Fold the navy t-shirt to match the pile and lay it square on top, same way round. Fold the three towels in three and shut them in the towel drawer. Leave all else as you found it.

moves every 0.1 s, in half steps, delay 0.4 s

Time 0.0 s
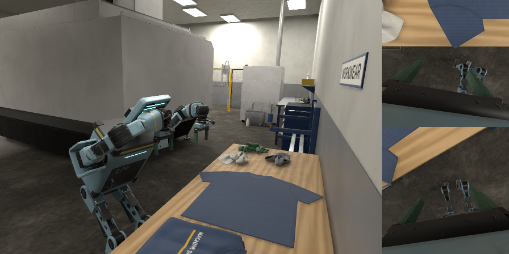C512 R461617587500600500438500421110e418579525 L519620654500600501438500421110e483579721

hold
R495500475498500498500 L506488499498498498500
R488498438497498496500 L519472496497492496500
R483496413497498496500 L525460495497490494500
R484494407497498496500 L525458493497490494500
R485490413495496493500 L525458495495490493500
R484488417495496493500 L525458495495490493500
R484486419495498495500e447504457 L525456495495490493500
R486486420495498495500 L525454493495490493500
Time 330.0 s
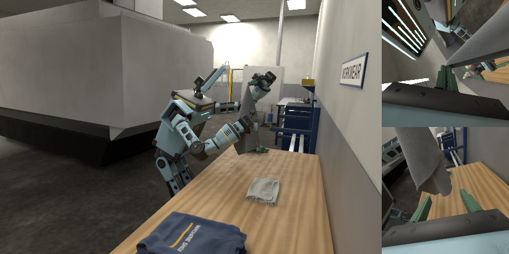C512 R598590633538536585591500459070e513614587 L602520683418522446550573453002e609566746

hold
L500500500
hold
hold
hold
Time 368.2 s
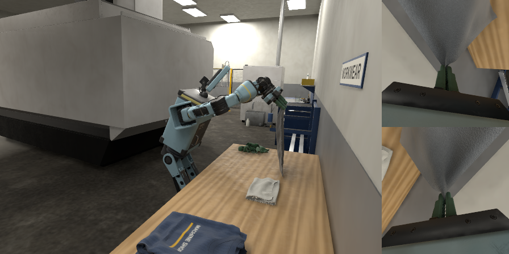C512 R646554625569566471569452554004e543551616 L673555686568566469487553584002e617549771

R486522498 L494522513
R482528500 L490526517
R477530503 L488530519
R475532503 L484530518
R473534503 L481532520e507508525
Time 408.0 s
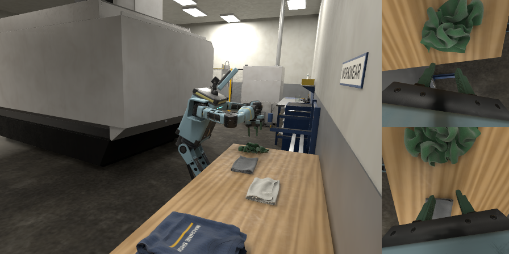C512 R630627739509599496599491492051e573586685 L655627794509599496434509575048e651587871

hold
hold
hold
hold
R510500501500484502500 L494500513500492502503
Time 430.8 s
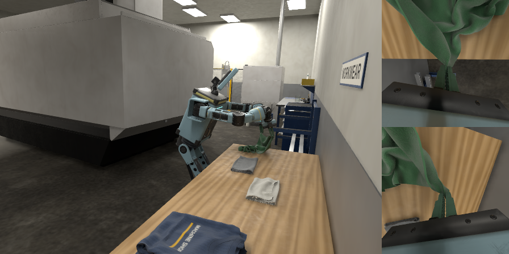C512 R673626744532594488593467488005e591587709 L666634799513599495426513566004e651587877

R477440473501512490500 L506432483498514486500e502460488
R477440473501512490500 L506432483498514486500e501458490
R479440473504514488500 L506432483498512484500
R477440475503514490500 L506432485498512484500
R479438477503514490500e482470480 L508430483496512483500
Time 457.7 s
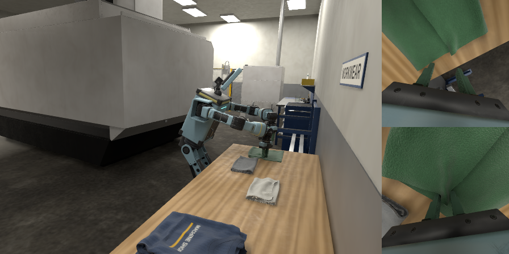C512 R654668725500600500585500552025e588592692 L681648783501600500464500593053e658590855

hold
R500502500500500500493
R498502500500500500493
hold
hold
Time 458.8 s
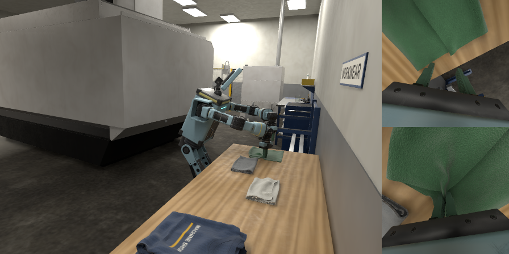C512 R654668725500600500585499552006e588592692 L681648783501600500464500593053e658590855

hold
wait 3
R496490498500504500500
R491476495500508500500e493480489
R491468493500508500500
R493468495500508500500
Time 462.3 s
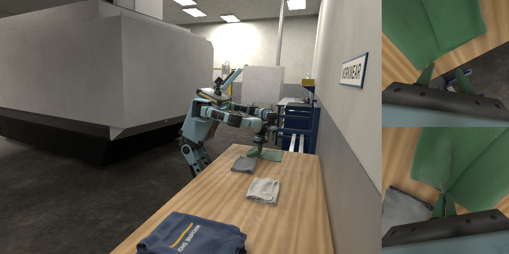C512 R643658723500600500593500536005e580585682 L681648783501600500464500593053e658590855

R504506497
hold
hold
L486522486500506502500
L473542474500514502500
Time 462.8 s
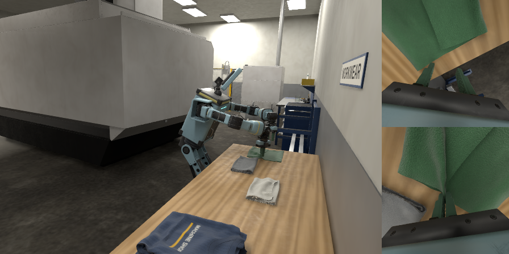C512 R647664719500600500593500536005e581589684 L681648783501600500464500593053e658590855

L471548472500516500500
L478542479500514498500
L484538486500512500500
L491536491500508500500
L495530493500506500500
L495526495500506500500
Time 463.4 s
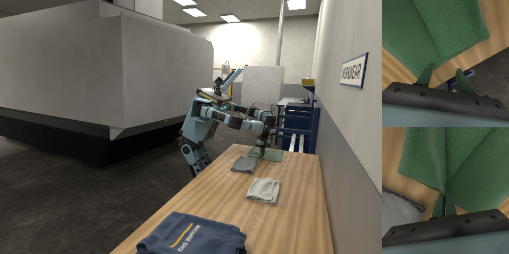C512 R647664719500600500593500536005e581589684 L677655779500600500472500596053e657594852

L498514498
L500504500
hold
hold
L500514500
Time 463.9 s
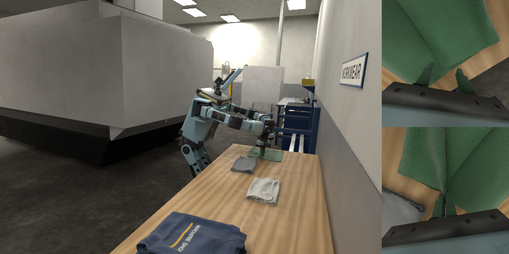C512 R647664719500600500593500536005e581589684 L674664776500600501480499598053e656599849

L500528500
L500530500
L500520498
L500510498
hold
hold
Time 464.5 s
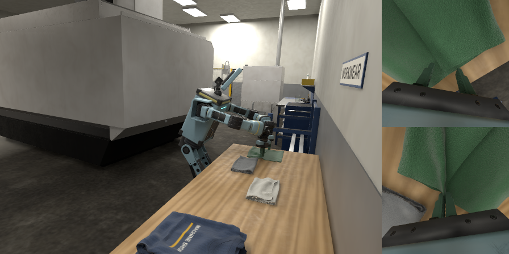C512 R647664719500600500593500536005e581589684 L674667776500600501480499598053e655600849

L500500500500502500494
hold
hold
hold
L500500500500498500495
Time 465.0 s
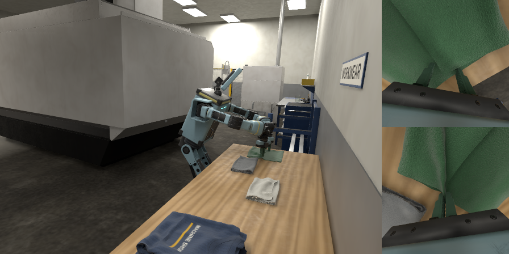C512 R647664719500600500593500536005e581589684 L674670776500600501480499598053e655602848

hold
hold
hold
L500500500500502500494
hold
hold
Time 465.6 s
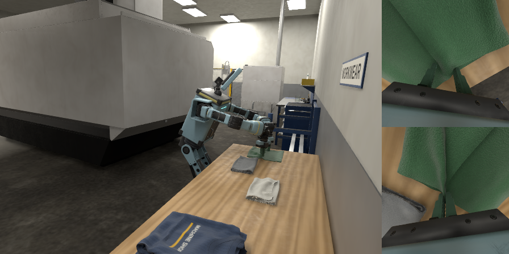C512 R647664719500600500593500536005e581589684 L674670776500600501480499598042e655602848

hold
L500500500500498500494
hold
hold
hold
L500500500500502500494
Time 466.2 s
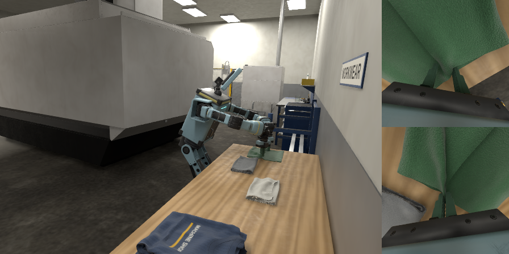C512 R647664719500600500593500536005e581589684 L674670776500600501481499598036e655602848

hold
hold
hold
L500500500500498500494
hold
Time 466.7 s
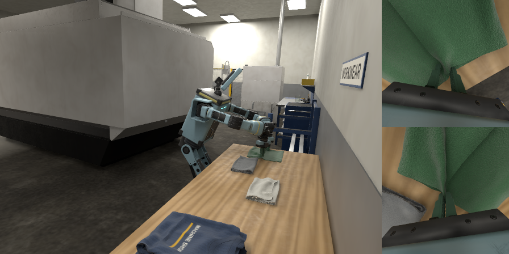C512 R647664719500600500593500536005e581589684 L674670776500600501481499598024e655602848

hold
hold
L500502500500500500495
hold
L500500500500502500493
L500500500500502500493
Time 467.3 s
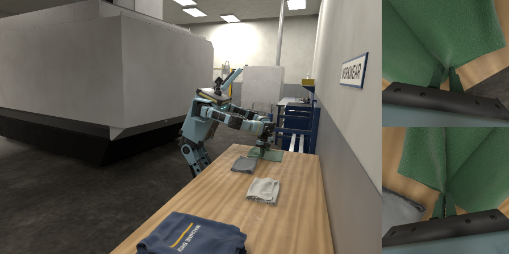C512 R647664719500600500593500536005e581589684 L674670776500600501480499598018e655602848

hold
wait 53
R496490501 L495486505500496500500e505486509
R492482503 L491472511500490500500
R492478503 L490464513500490500500
R491480505 L490468513500490500500
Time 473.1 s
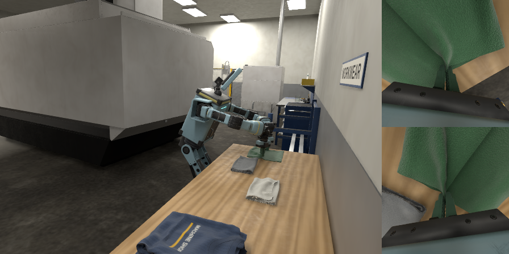C512 R647664719500600500593500536005e581589684 L674670776500600501481499598005e655602848

R491480505 L490466513500490500500
R492482503 L492470513500492500500
R494488501 L495480507500494500500
Re500490500
hold
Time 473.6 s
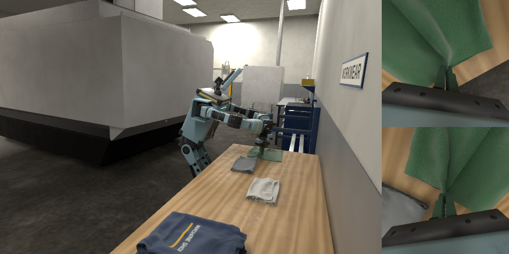C512 R645660720500600500593500536005e580587683 L672663779500600500474500597005e656598852

hold
hold
hold
R487482504 L487482510500498500500
R475464509 L473466519500496500500
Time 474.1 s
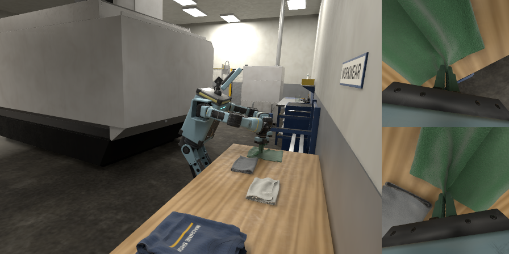C512 R644657721500600500593500536005e579584682 L671659780500600500469500595005e657596854

R468458512 L467460522500496498500
R466464512 L467466524500494500500
R466468512 L467470522500494500490
R464472512 L467472524502496500500
R458476515 L462474525502498500500
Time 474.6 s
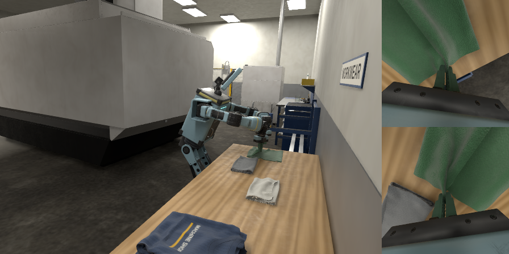C512 R641653722500600500593500536005e578583680 L668655782500600500468500595005e657595857

R454478516 L458478527
R456482514e483484488 L460484525
R467488508 L473490521
R490500499 L495500509
R511514489 L516512498e501496494
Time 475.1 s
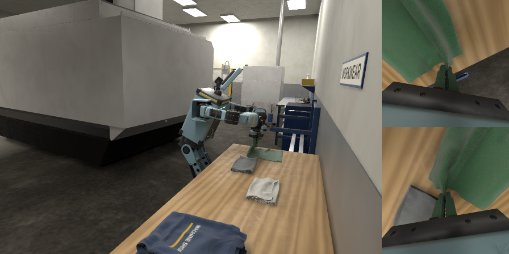C512 R631645726500600500593499536005e573579677 L658647788500600500464500593004e658593864

R531526482 L534524488
R541532477 L544532486
R543538475 L546536484
R541538477 L546536484
R535538478 L540536487
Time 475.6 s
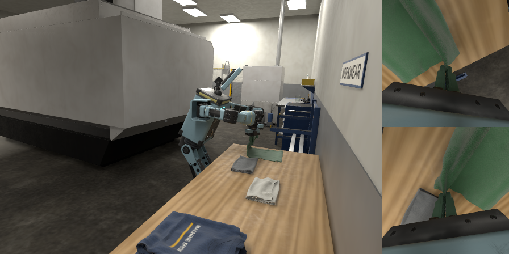C512 R626643728500600501593499536005e571577675 L653645791500600500464500593004e657592867

R531538482 L534536490
R529538481 L531538492
R526538483 L529538492
R524540483 L529540492
R520540484e514512514 L525538493
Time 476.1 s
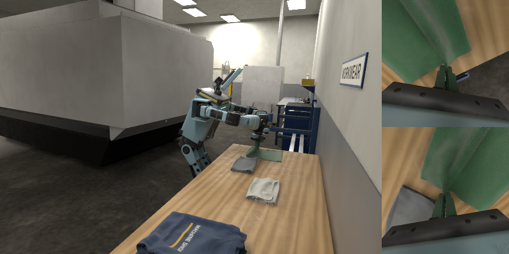C512 R637652723500600501593500536005e576582679 L664654786499600500464500593004e657595861

R511526489e509506509 L516526498
hold
hold
hold
hold
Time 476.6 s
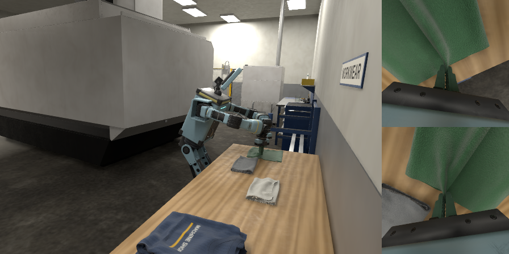C512 R644662720500600501593500536005e580587683 L671664782500600500464500593004e656600857

R499506494498500502510 L503504504502500500510
R499506496498500502524 L503506504502500500524
R500504500
hold
R500502500
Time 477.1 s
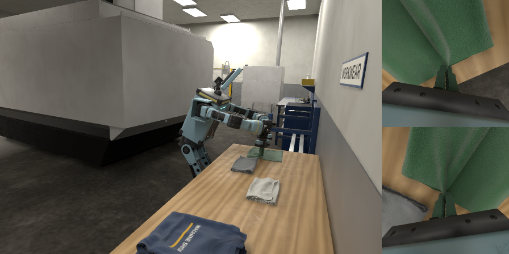C512 R645663720500600501593499536005e580588683 L671665782500600500464500593004e656600856

R500502500500500500514 L500502498500500500514
hold
hold
hold
R500498500500500500503 L500498500500500500504
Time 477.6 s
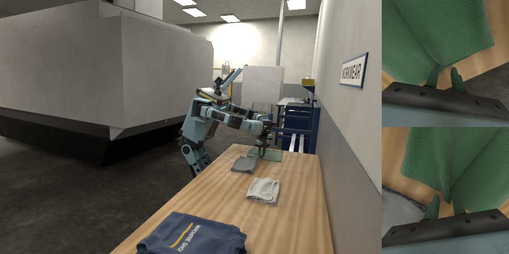C512 R645664719500600500593500536029e580588683 L672666783500600500464500593028e656600856

R502492500 L500490500
R504482499500500500505 L504482501500500500504
R504472499 L506472501
R508466499 L510466503
R515466506 L515466508
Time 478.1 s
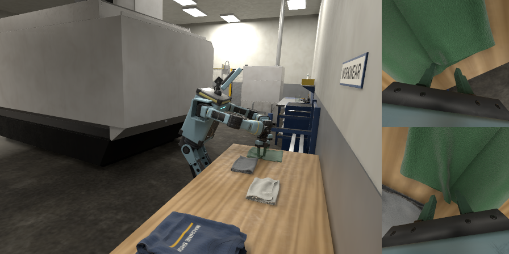C512 R645663719500600500593500536046e580588683 L672666783500600500464500593046e656600856

R525468513 L524468515
R537466523 L539464525
R550464533500500500503 L550464535500500500504e507472521
R561462544 L559464542e507470523
R563464546 L561464544
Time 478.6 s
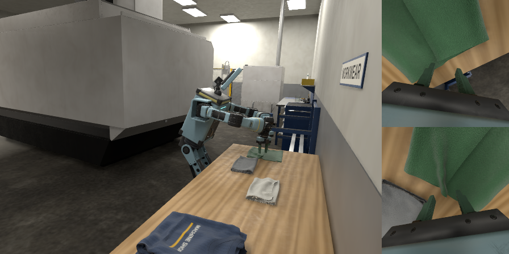C512 R648656720500600500593500536051e581585684 L675658784500600500464500593050e657597857

R541476529 L539476529
hold
L500500498
hold
L500500500
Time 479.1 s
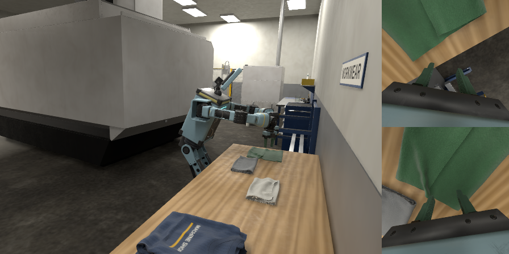C512 R662646730499600500593501537054e592582696 L689648794500600500464500593054e658590862

hold
hold
R500500500
hold
hold
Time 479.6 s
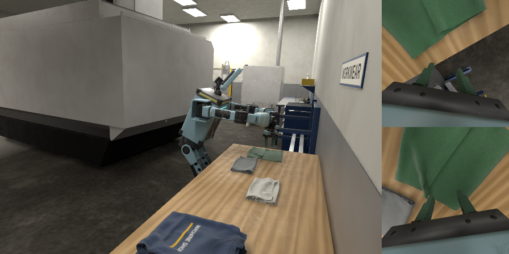C512 R663646730500600500593500536054e594581697 L690648794500600500464500593054e658590863

B503496500
B508488500
L501500496 B513480501
B517474501
B520470501
B521470501
B519472501
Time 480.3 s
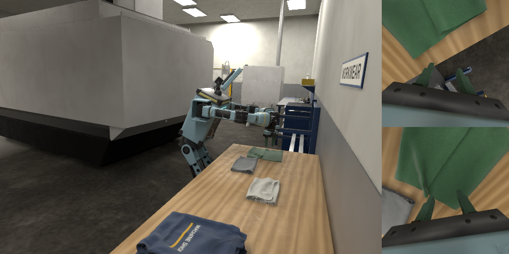C512 R663645729500600500593500536054e594581695 L690648792500600500464500593054e659590861

B516476501
B512482501
B506491501
hold
hold
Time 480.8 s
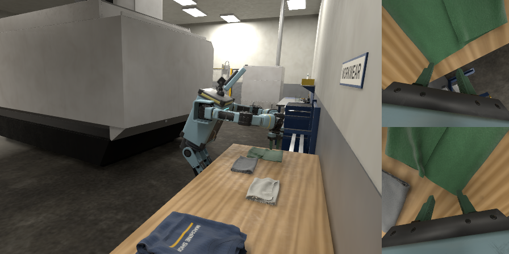C512 R667646710500600500593500537054e598581677 L693648774500600501464500593054e662590843

hold
hold
hold
hold
hold
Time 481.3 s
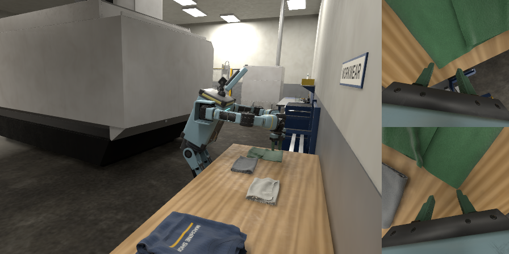C512 R668645705500600500593500537054e599581671 L694648769500600500463500593054e663590837

R520520501 L518520502
R538542499 L536542501
R542552499 L542552501
R536544499 L536546503
R526540499 L524540501498500500500
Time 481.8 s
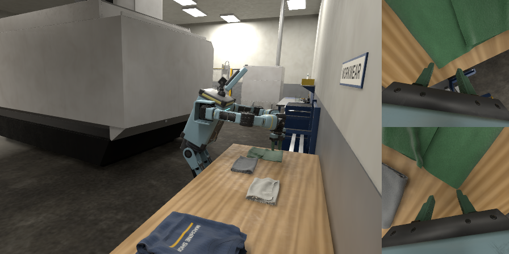C512 R668646705500600500593500537054e599581671 L694648769500600500463500593054e663590837

R516538500 L516538500
R508536501 L508536499
R504534501 L502534500500500500500
R502530500 L500532500
R500528500 L500528500
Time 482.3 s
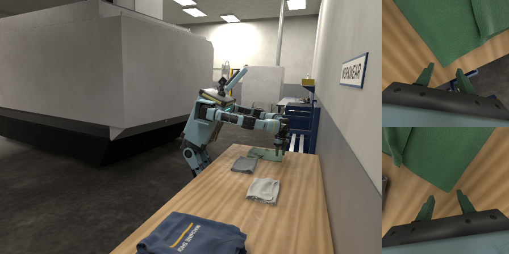C512 R677657704499600500593501537054e605589683 L704660769500600500464500593054e662595832

R500526498 L500526500
R500524500 L500524500
L500514500
R500504500
hold
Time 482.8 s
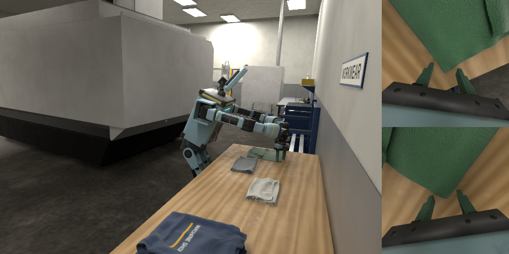C512 R678666704499600500593500537054e606594687 L705669769500600500464500593054e660599830

hold
hold
hold
hold
R498502504500500498497 L498504500502500500495
R497502506500500498491 L498502500502500500490
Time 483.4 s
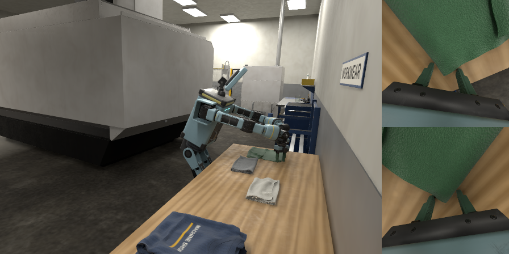C512 R678669704499600500593500537054e606596688 L705671769500600499464501593054e660601829

R499502504
hold
hold
hold
hold
hold
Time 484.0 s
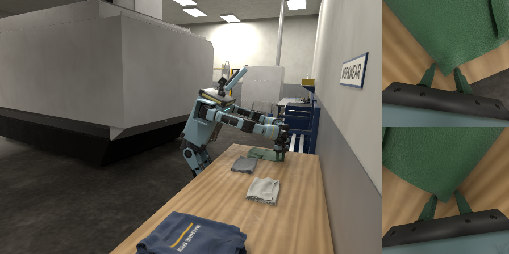C512 R678669705500600500593500537045e605596687 L704671769501600500464500593044e660601829

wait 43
R500502502500500500493 L498504502500500500493
hold
hold
hold
R502502500500500500494 L500502502502500502495
hold
hold
R500502500
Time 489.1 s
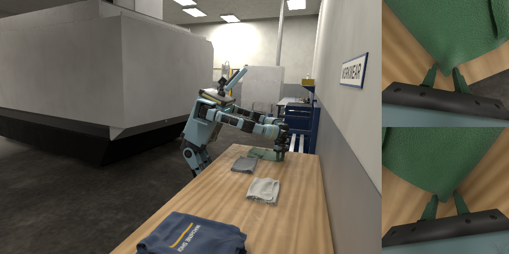C512 R678669705500600500593500537038e605596688 L704671769501600499464501593037e660601830

R500502500500500500494 L500504502500500500493
hold
hold
hold
R500502500500500500495 L500504502502500500495
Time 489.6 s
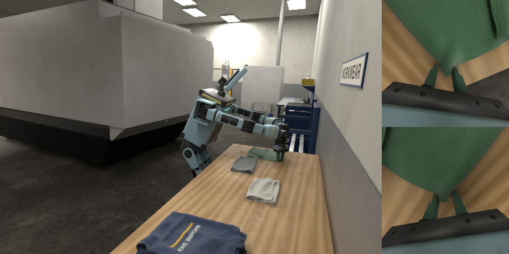C512 R678669705500600500593500537026e605596688 L704671769500600500464500593026e660601829

hold
hold
R502502500500500500493 L500504502500500500494
hold
R500502500
R500502500500500500493 L502504502502500500492
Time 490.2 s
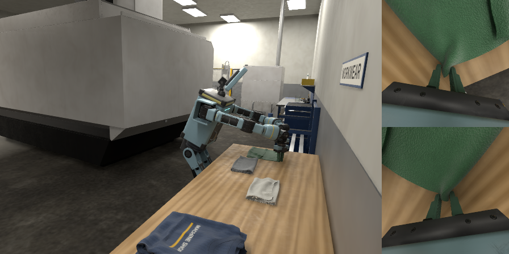C512 R678669705500600500593500537021e605596688 L704671769500600500464500593021e660601829

R500502500500502500493 L500504502502500500492
hold
hold
L501504504
hold
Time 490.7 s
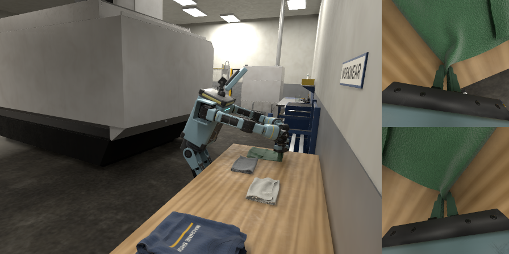C512 R678669705500600500593500537007e605596688 L704671769500600499464501593007e660601829

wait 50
R498490498498500498500 L499490504500498498500
R498476500497500494500e495476473 L498476504499498496500
R498466502497500494500 L496464501499500494500
R494462503497500494500 L494462503497500492500e507476527
R489460507494500487500 L489460505494500485500
R485456508491498479500 L485456508493500479500
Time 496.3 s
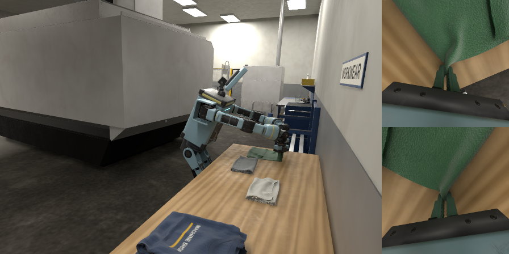C512 R678668706500600500593500536007e605595687 L704671769501600499464501593007e660600830

R476456511491498477500 L478454511491500477500
R472458511491500477500 L474458511489500476500
R474466511491500479500 L476466511491500479500
R478472511492500481500 L479472509491500479500
R481476510492500481500 L481476510490500481500
